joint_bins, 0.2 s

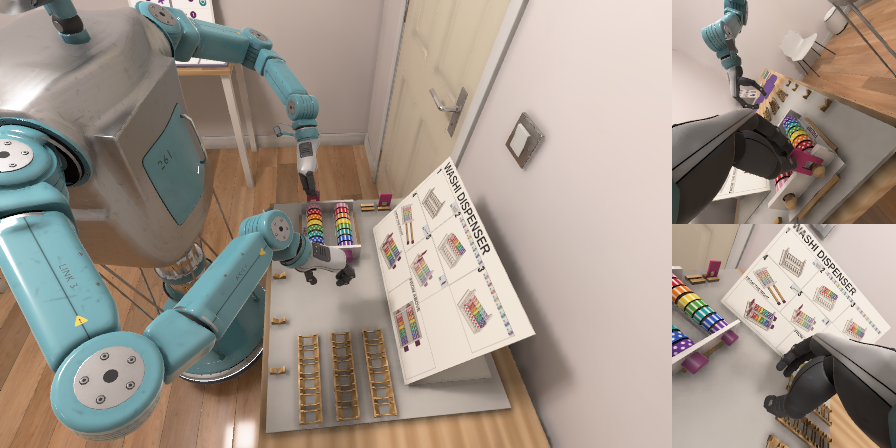R joints 75 53 -92 122 34 -68 74, 463 -186 129, 0 0 -100, 99 12 0, 40, tips 15 19 124, 23 75 126, 7 74 125. L joints 56 53 -75 114 80 -37 -41, 413 109 103, 23 -15 -96, -5 98 -17, 0, tips 15 -41 124, 23 -55 125, 8 -54 126. Torso joints 347. Base. Camera 470 -543 760, 1 63 -78, 100 2 4

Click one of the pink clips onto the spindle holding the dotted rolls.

128 128 128 128 128 128 128 109 128 128 128 128 128 128 128 128 128 129 125 126 127 120 123 135 0 128 128 128 128 128 128 128 128 128 128 128 128 128
